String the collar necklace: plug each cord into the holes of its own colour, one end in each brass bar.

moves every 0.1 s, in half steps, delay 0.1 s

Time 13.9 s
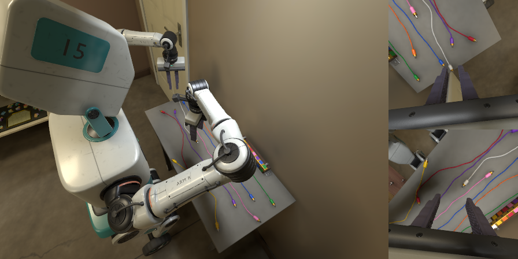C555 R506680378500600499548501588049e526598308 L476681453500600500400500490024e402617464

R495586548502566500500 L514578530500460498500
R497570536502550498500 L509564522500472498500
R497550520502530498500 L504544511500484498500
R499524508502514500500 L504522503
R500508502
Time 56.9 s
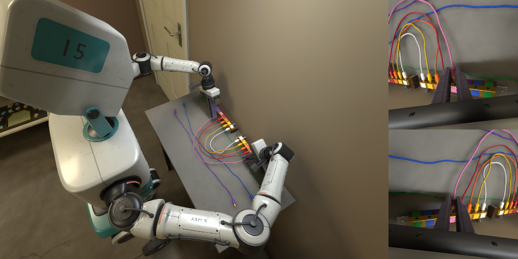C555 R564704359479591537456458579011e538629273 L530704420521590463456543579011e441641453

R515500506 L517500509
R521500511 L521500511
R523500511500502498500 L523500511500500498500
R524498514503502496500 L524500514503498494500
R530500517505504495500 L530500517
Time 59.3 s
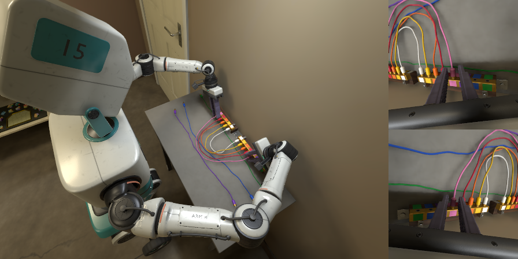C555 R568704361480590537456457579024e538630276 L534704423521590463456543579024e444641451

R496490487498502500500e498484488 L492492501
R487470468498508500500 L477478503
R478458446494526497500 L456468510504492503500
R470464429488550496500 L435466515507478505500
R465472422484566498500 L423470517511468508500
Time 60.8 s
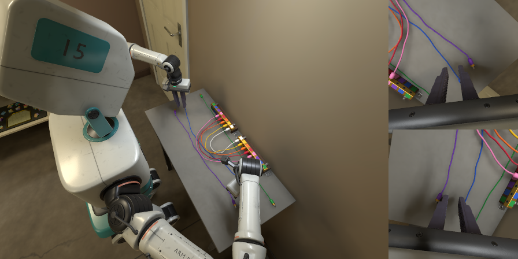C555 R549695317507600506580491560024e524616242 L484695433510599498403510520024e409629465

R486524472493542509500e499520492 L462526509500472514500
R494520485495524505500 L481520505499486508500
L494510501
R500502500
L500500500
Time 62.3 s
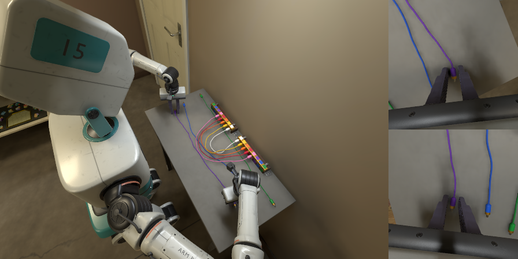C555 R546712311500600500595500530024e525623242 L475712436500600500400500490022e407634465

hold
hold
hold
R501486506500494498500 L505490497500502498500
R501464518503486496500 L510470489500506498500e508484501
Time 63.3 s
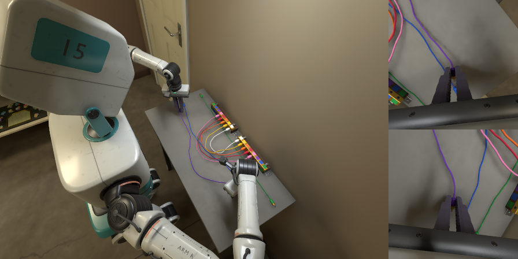C555 R548701321507599508572489568011e526619244 L485701430510599498402511519011e411631465

R523490552516428488500 L565490483493552481500
R523494550517428492500 L567496486490550482500
R525498550519426495500 L571498486490550482500
R529500553519426497500 L572502488488550482500
R531504553518426499500 L576506489486550484500
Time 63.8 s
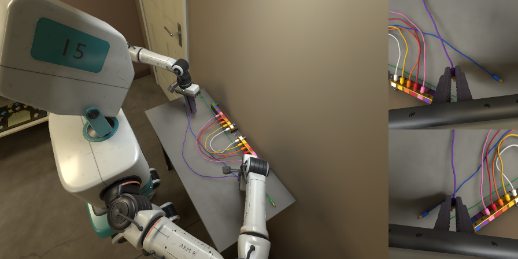C555 R555700335503596528512472595011e528621247 L504700426522596482425528560011e417633464

R534508558518426501500 L580510493486550486500
R540514560518428503500 L583514498488546488500
R540518556516442504500 L572518503491534491500
R538520546510468501500e523518574 L554518506497516495500
R528514528504488499500e511504546 L532512505
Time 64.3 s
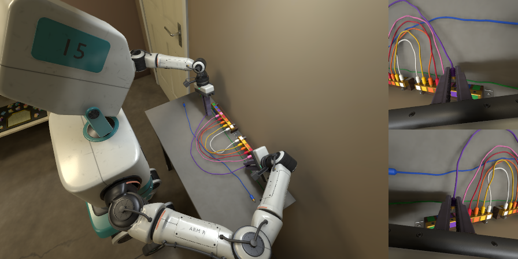C555 R564703351479590537459457580011e535628263 L524703425520590462456543579011e434640457

R514504512e504504517
L502500502
R500502498
hold
hold
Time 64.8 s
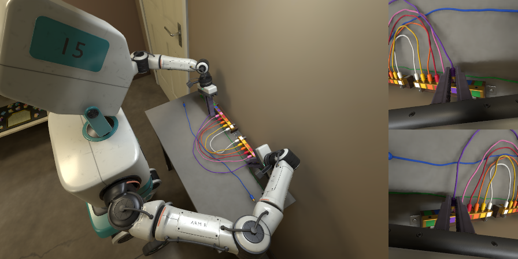C555 R567704354479590538456457579011e537629269 L527704425521590463456543579011e438640455

hold
L502498500
hold
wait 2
R508498503 L507500505
R517498509 L515500508
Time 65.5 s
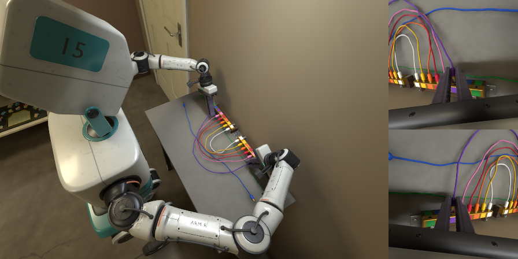C555 R567704353479590538456457579011e537629269 L527704426521591463456542579011e438640455

R521500511 L521502511
R523502511500500498500 L522502513502498498500
R526500514501502494500 L524500514503498496500
R532498517503504492500 L530500517503496494500
R534498517 L532500519503496492500
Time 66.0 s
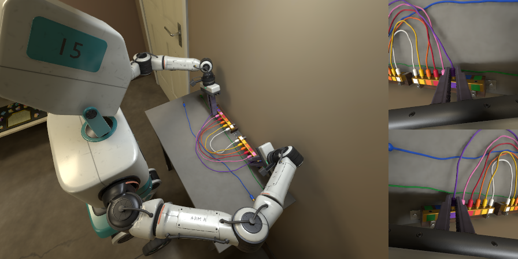C555 R570704355478591536456458579011e538630274 L530704427519591463456542579011e443640452

R534498517505506493500 L530500517503496490500
R519498509505504495500 L515500508501496494500
R504498501503502496500 L500498500500498498500
R500498498 L496498499
hold
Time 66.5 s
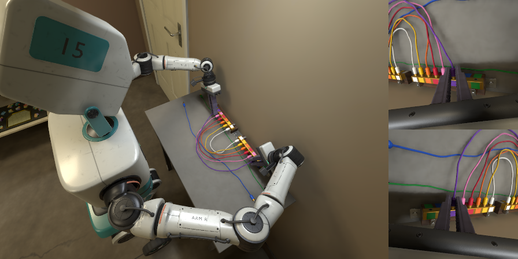C555 R571704356479591537456458579011e538630274 L531704428520591463456542579011e443640452

L498498500
R502498498500500500500
hold
hold
R512498504501502496500 L498498500498500500513
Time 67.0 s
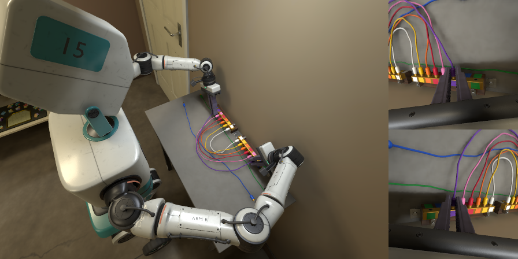C555 R571704356479590537456457579011e538630274 L531704428521591463456542579011e442640453

R521498511503504494500 L500498500
R532498515503504492500
R540498520505506491500
R540498520
hold
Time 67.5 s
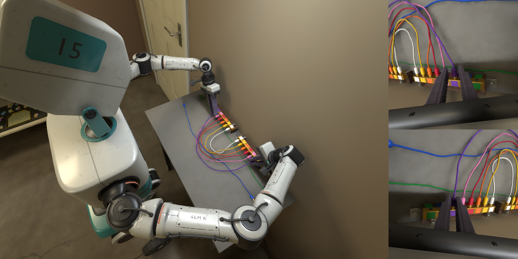C555 R571704356478591536456458579011e538631276 L531703427521590463456543579024e442641452

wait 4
R540498520
L507510505
L509512505
hold
L506506503
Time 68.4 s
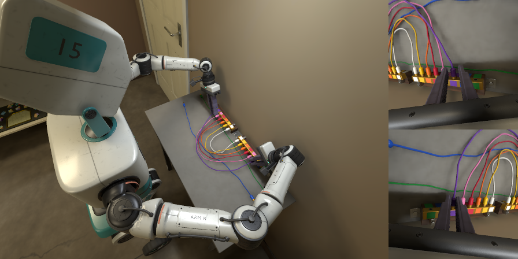C555 R571704356478591536456458579011e538631276 L531704428521590463456543579024e443641452

hold
hold
R519498509505504493500
R502498500503502496500
R498498498
L502504502502500500500
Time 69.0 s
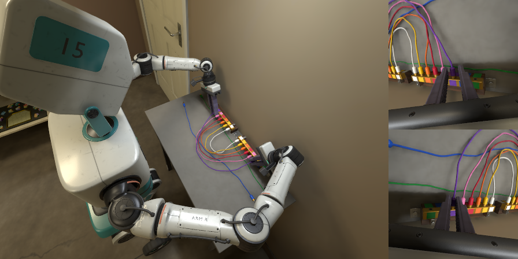C555 R571704356480591537456458579011e538630274 L532705428521590462456543579024e443641452

L502504500
R500498498500500502500
hold
R498498498
R498498498500500500513
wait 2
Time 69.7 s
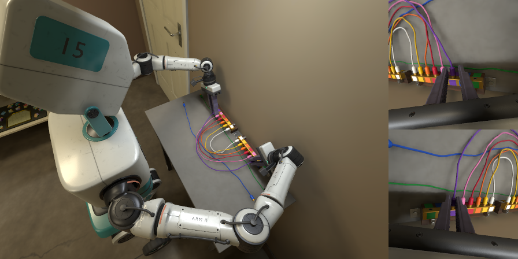C555 R571704356479591537456457579011e538631274 L532705428521590463456543579024e443641452

hold
hold
hold
R498498498500502500500e500492498 L498500500
R495480479498508500500e496478475 L483486506502496502500
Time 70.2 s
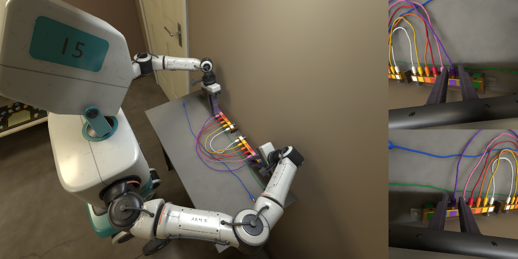C555 R571704355479591537456457579024e538630273 L532705428521590463456543579024e443641452

R490462456494518499500 L462468513504490503500
R487456437488540496500 L438458523507470505500e429462542
R486466429482564495500 L423464531513450510500
R488476430480574497500 L422474535514442514500
R491486436480576499500 L426484536514438518500
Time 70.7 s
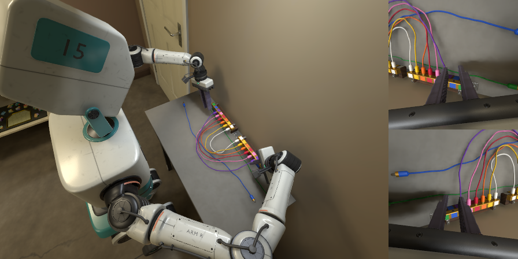C555 R569696343493594534481465592024e533622258 L520697433524593474438536570024e429634460

R495494441479576503500 L430492534511438520500
R494500443479576507500e490476488 L435496533509438520500
R494504443480576509500 L437502533507438521500
R496508447482576512500 L439508531505438523500
R495514451484576514500 L443516530501438522500
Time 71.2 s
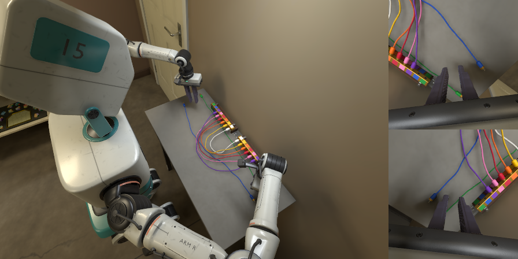C555 R566694325508599512554485583024e528616250 L499695443514599497403515520024e416628464

R496520455484572514500 L450520525499440520500
R497526467488554512500 L463526519500454516500
R499526482495536509500e504500511 L478526511498472512500
R499516492 L491516505499488506500
R500504498500504500500
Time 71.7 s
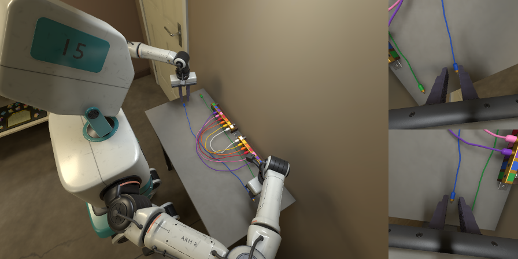C555 R566700316500600500588500548024e530616252 L489700448501600500402501480024e415629464

hold
L500500500500500500500
R500504500 L500504500
R502524502500502500500 L498522502500498500500
R502544502 L497540504500496500500
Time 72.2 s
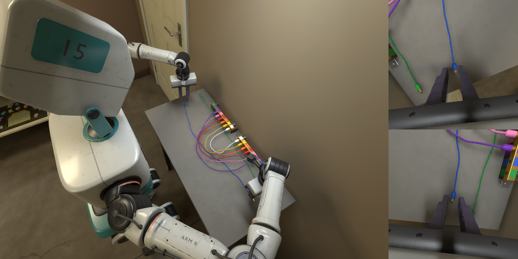C555 R566700316500600500589500546024e529616252 L489701449500600500402500479024e416629464

R502550500 L498548502500496500500
R500542500 L500542502e502510500
R500526500e504518501 L500526500e502502500
R500512500500500500476e501520494 L500512500500500500476
R500504500
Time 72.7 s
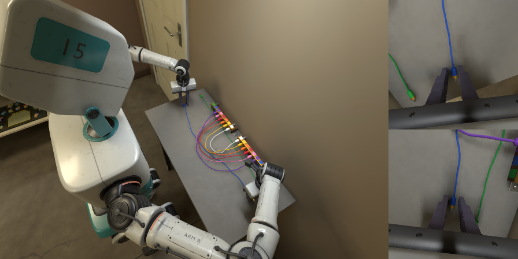C555 R566711316500600500589500545024e531620254 L488711449500600500403500476024e416632464

hold
hold
hold
hold
R500496502500498500500 L502496498500502498500
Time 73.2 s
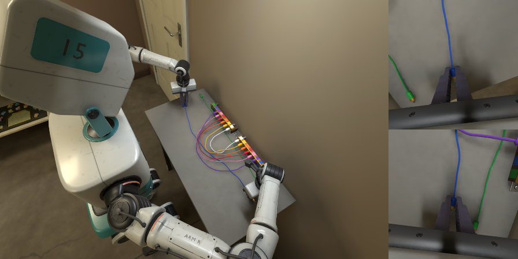C555 R566712316500600500589500545011e531622254 L488712449500600500403500476011e416632464

R496476512502490498500 L508476489501508496500
R493454523505476495500 L515456478501518494500
R491452533508454489500 L527452470502536488500
R492462539510434485500 L537460465501554482500
R494474544516424486500 L544472464497562479500
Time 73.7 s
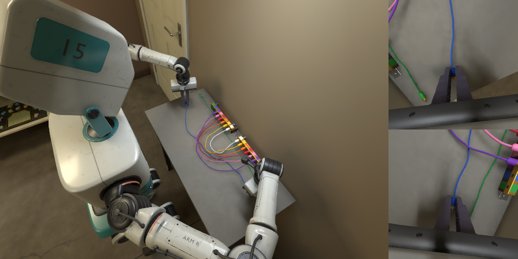C555 R565704321504600504579494562011e530619252 L492705445505600501401505491011e416630464

R496482542518422488500e492504483 L545482466495564479500
R498490540519422493500e496506489 L547490468493564479500
R502494543521424495500 L549494471491564478500
R504502543521424497500 L553502471489564480500
R507506546522422499500 L558504474486564482500
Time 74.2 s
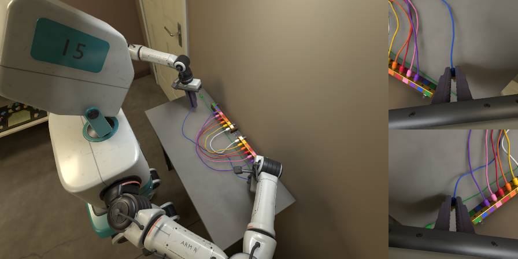C555 R564699333502596527511473596011e530622250 L506700435523596485419527552011e418633463

R513510550522422503500 L564512477484564484500
R519516551519426505500 L569518484486560486500
R525520548514450502500 L562520493491540491500
R527520538508476501500 L546518501497516495500
R517510521502490498500 L524510503500504498500
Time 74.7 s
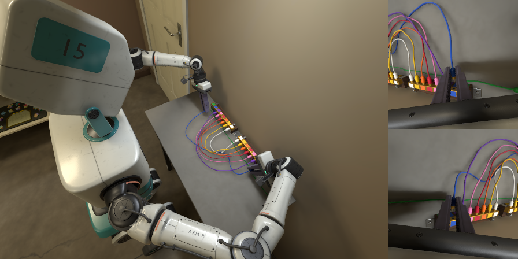C555 R568703345480591537460458581011e535629262 L521703431521591463454542578011e432639458

L508504501
hold
hold
L500500502
hold
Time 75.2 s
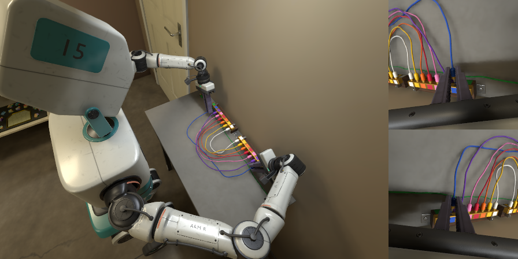C555 R570704348479591537456458579011e536630266 L524705431521591463456542579011e435640457

L498498500
L496494499
hold
hold
hold
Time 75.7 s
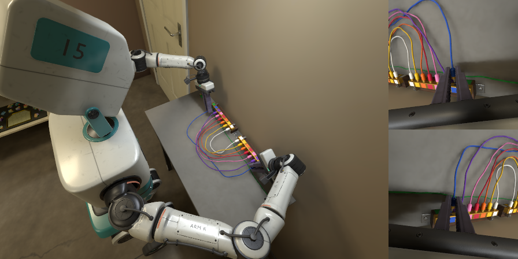C555 R570704348480591537456458579011e536630266 L524704431521591463456542579011e435640457

R507502505 L508502503
R515502508 L517502507
R518502513 L521502511
R520500513502502498500 L521500511500500498500
R526498514e503494521 L524500514503498494500
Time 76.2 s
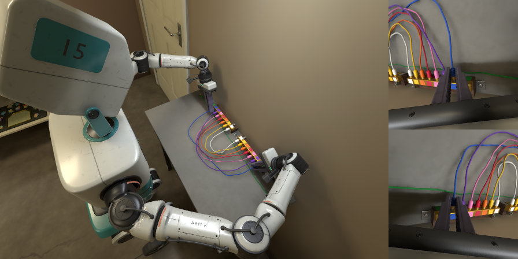C555 R573704349478591537456458579011e537631270 L527704432520590462456543579011e439640455

R534498519503504492500e503494519 L532498519503496492500e515490494
R539500522 L532496517503496492500e511492496
L526496516e506496499
R517502511505504495500 L511496506503498496500
R502502502503502496500 L498496500500498498500
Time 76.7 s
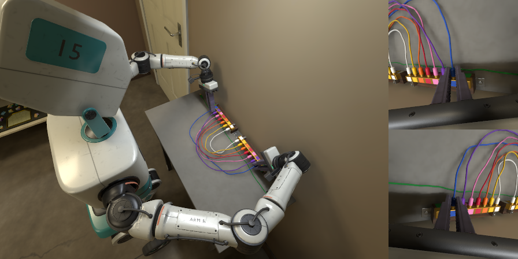C555 R574704350478591536456458579011e538631274 L528705433520591463456542579011e441640453

R500502500 L496496497
R500502500 L496496499
R500500500502500500500 L496496499
hold
hold
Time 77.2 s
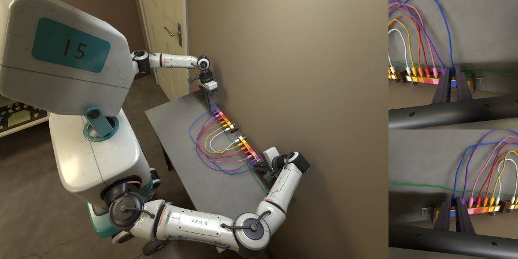C555 R574704350479590537456457579011e537630271 L528705433521591463456542579011e439640455

R511500506500502498500 L498496500500502502513
R522500513503504496500
R532502517503504492500 L498496500
R539502522506506489500
R539502522
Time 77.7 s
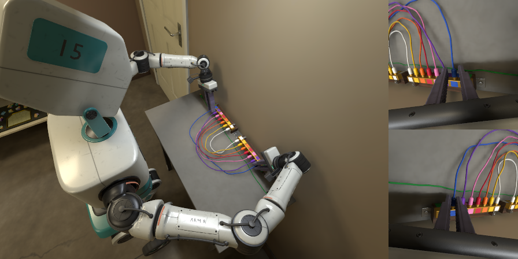C555 R574704350478591536456458579011e538631273 L528703433521591463456542579024e439639454

hold
hold
hold
L506506503
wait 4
L506508503
L508510503
L510512503
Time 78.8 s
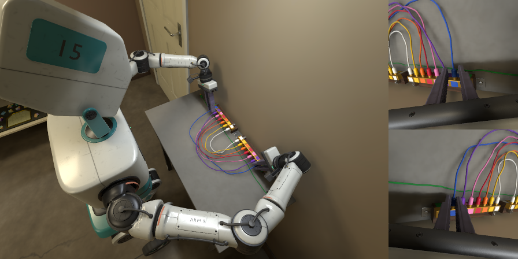C555 R574704350478591536456458579011e538631273 L528704433521591463456542580024e440639454

hold
hold
R519502511503504494500
R502502502503502496500
R498502500502502498500 L505506505
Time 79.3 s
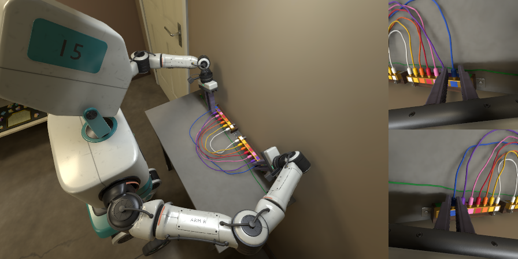C555 R574704350479591536456458579011e538631273 L528704433520591463457542579024e440640454

L503506505500498500500
R498500500 L504504501
hold
R498500500500500500513
hold
R498500500 L502504500
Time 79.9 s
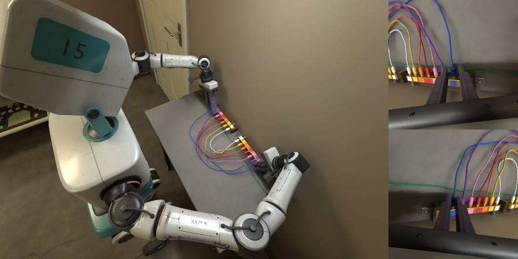C555 R574704350480591537456457579013e537631271 L528704433520590462456543579024e440640454

hold
R501498496 L500502502500498500493
R499482480498506500500 L489486508502494500500
R500464462496514499500 L473468520504488501500
R504460448492536497500e483466439 L465458533506468503500
